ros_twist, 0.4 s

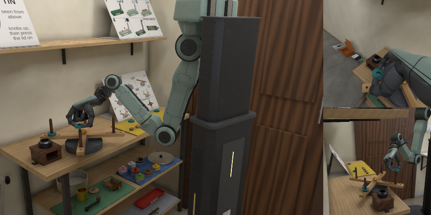R 406 369 992, -24 35 -91, 83 56 0, 20, tips 23 29 129, 23 82 131, 8 53 80, -14 50 71. Base. Camera -822 855 1504, 75 -59 -30, -61 -79 2

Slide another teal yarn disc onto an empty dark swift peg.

twist: {linear: {x: -0.001, y: -0.005, z: -0.018}, angular: {x: 0.00, y: 0.00, z: 0.00}}
gripper: {position: 0.017}
thumb: {thumb_x: 0.000, thumb_y: 0.000, thumb_z: 0.000}
index: {index_x: 0.000, index_y: 0.000, index_z: 0.000}
middle: {middle_x: 0.000, middle_y: 0.000, middle_z: 0.000}
ring: {ring_x: 0.000, ring_y: 0.000, ring_z: 0.000}
cmd_vel: {linear: {x: 0.000, y: 0.000}, angular: {z: 0.000}}
